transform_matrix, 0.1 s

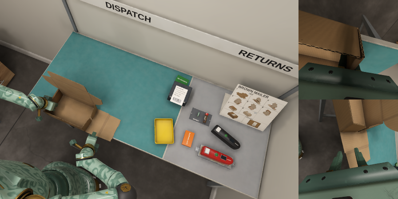R 402 -199 54, 58 28 -76, 79 -1 61, 38. L 493 119 22, 33 0 -94, -2 100 -1, 10. Base. Camera 278 -531 1235, 36 10 -93, 38 -92 5
right matrix: -0.162 0.795 0.585 0.402 0.961 -0.007 0.276 -0.199 0.223 0.607 -0.763 0.054; gripper: 0.038
left matrix: -0.942 -0.020 0.334 0.493 -0.022 1.000 -0.003 0.119 -0.334 -0.011 -0.943 0.022; gripper: 0.010
base: 0.000 0.000 0.000

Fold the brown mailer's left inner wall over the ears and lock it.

right matrix: -0.187 0.755 0.628 0.399 0.956 -0.008 0.295 -0.203 0.227 0.656 -0.720 0.048; gripper: 0.034
left matrix: -0.936 -0.020 0.351 0.496 -0.021 1.000 0.002 0.121 -0.351 -0.006 -0.936 0.018; gripper: 0.008
